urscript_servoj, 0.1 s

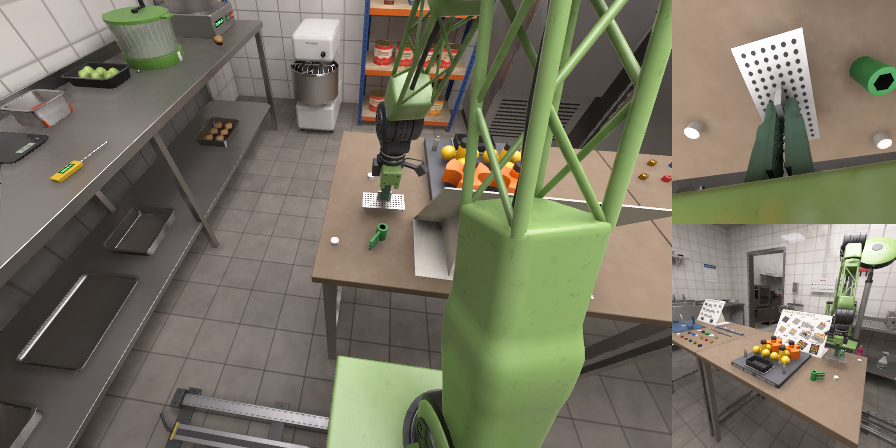R joints -15 24 131 0 25 102, 601 144 56, 0 0 -100, -100 -5 0, 5. Torso joints 565. Base. Camera 17 205 622, 64 9 -77, 13 -99 0
servoj([-0.2580, 0.4218, 2.2869, 0.0075, 0.4343, 1.7730])
rq_move(243)
set_torso([0.565])
set_base([0.000, 0.000, 0.0000])

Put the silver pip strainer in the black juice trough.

servoj([-0.2092, 0.3906, 2.2212, 0.0052, 0.5311, 1.7351])
rq_move(254)
set_base([0.000, 0.000, -0.0003])
